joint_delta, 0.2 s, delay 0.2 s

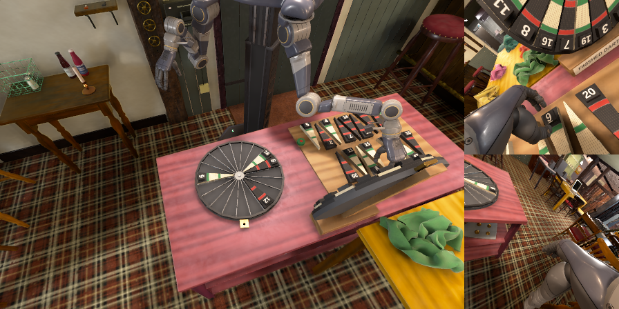R joints 91 21 -69 141 31 -107 4, 335 -266 184, 0 0 -100, 100 0 0, 96, tips 15 -12 123, 21 106 124, 4 106 125, -13 107 122, -28 104 102. L joints 60 42 35 68 3 -76 -45, 250 730 63, 1 0 -100, -66 -75 0, 36, tips 15 -21 125, 24 -72 125, 6 -72 125, -10 -40 66, -22 -39 59. Torso joints 601. Base. Camera 994 475 887, -49 -31 -82, -50 86 -3

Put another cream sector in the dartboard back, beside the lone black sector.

L497495501502501503501501t500500500i500500500m500500500r500500499l500500500 B500500500
